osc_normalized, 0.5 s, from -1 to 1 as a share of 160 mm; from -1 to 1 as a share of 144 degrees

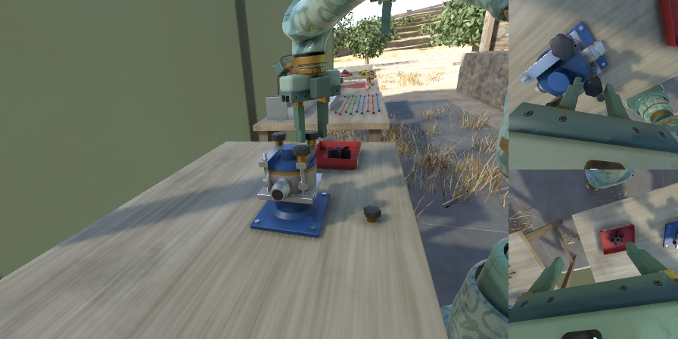R 399 -244 369, 0 0 -100, 0 100 0, 110. L 528 165 165, 0 0 -100, -70 -71 0, 41. Base. Camera 401 707 309, 42 -83 -36, -91 -41 -11

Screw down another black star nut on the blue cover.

[0.000, 0.000, 0.000, 0.000, 0.000, 0.000, -1.00, 0.003, 0.000, -0.003, 0.002, 0.002, 0.445, 0.26, 0.000, 0.000, 0.000]
